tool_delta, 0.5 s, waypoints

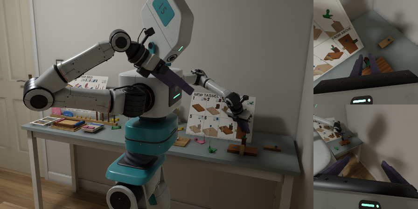R 81 166 936, 75 60 28, 37 -3 -93, 128. L 527 526 1546, 44 81 39, 65 1 -76, 22. Base. Camera 1435, 0 24 97, 100 -1 0

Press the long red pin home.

R500500500 L513500484500481500478 B500500500
